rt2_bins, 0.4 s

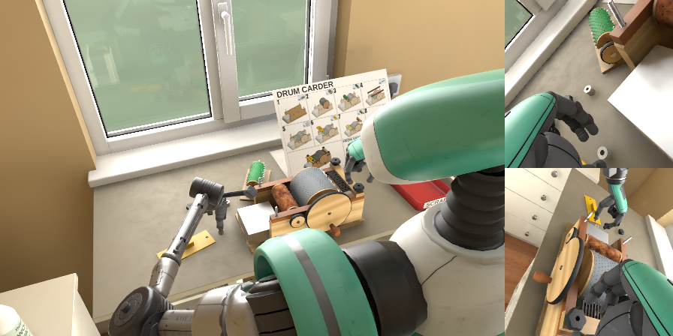R 474 -165 1006, -1 -1 -100, 26 96 -1, 22, tips 15 21 125, 16 72 125, 6 44 75, -10 40 66, -22 40 59. L 570 204 896, 0 3 -100, -96 27 1, 30, tips 15 -25 124, 23 -69 125, 6 -69 125, -10 -40 66, -21 -39 60. Base. Camera -216 330 1655, 77 -23 -59, -32 -95 -5

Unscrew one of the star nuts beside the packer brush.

0 126 128 115 128 128 128 199 128 128 128 128 128 128 128 128 128 128 128 128 128 128 128 128 128 128 128 128 128 176 128 128 128 128 128 128 128 128 128 128 128 128 128 128 128 128 128 128
